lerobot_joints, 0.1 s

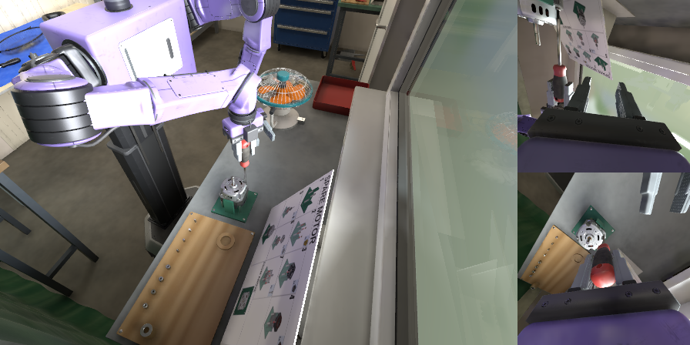R joints 111 29 68 107 -49 -88 126, 446 -62 226, 0 0 -100, 47 88 0, 33. L joints 112 -6 8 128 -70 122 -54, 444 68 174, 80 -60 -6, 60 80 -1, 46. Torso joints 827. Base. Camera 721 -513 755, -29 58 -76, 89 46 1
{"right_j1.pos": 111.3, "right_j2.pos": 29.1, "right_j3.pos": 67.5, "right_j4.pos": 107.5, "right_j5.pos": -49.5, "right_j6.pos": -87.6, "right_j7.pos": 126.3, "right_grip.pos": 35, "left_j1.pos": 112.1, "left_j2.pos": -5.9, "left_j3.pos": 8.1, "left_j4.pos": 128.4, "left_j5.pos": -70.1, "left_j6.pos": 122.1, "left_j7.pos": -54.0, "left_grip.pos": 49, "t1.pos": 826.9, "forward.pos": 0.0, "left.pos": 0.0, "turn_left.pos": 0.0}

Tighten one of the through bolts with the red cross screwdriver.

{"right_j1.pos": 108.2, "right_j2.pos": 29.9, "right_j3.pos": 71.3, "right_j4.pos": 107.3, "right_j5.pos": -50.2, "right_j6.pos": -91.6, "right_j7.pos": 108.6, "right_grip.pos": 0, "left_j1.pos": 112.0, "left_j2.pos": -5.9, "left_j3.pos": 8.2, "left_j4.pos": 128.4, "left_j5.pos": -70.0, "left_j6.pos": 122.1, "left_j7.pos": -54.1, "left_grip.pos": 49, "t1.pos": 827.1, "forward.pos": 0.1, "left.pos": 0.0, "turn_left.pos": 0.0}
